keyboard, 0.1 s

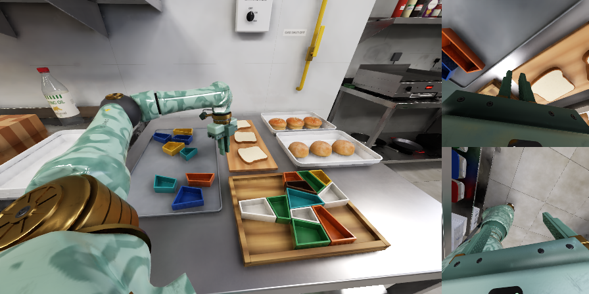R 398 217 -185, 0 100 0, 63 0 -77, 110. L 15 353 500, 8 99 -9, 72 0 70, 15. Base. Head 50 34. Camera 1304, 0 56 83, 100 0 0

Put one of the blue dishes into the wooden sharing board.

L> a23 w15 q9
